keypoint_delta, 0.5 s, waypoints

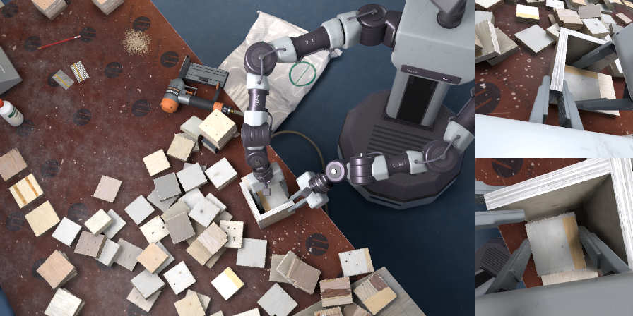R -86 1873 603, 18 91 -38, -91 1 -41, 85. L -41 1843 562, -75 57 -34, -41 0 91, 15. Camera 1912, -10 92 37, 99 11 0

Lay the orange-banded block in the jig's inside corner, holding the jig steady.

R501510492475500489522499511 L500500500506499487494499514
